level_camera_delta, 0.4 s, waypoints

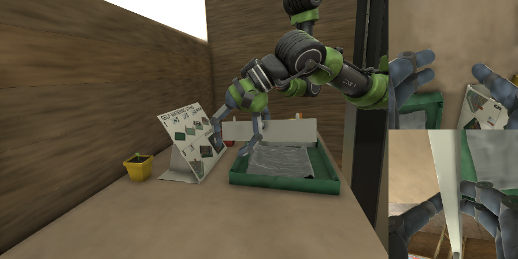R 218 165 705, 12 90 -41, 56 28 78, 9, tips 0 -13 144, 12 13 147, -12 12 146. L 73 153 478, -34 94 4, -89 -34 30, 41, tips 0 29 145, 12 -28 147, -12 -28 147. Base. Camera 356, -2 22 98, 100 9 0

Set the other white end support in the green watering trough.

R522544429502476497491t500516493i500479489m500481490 L500500500500500500501t500500500i500500500m500500500
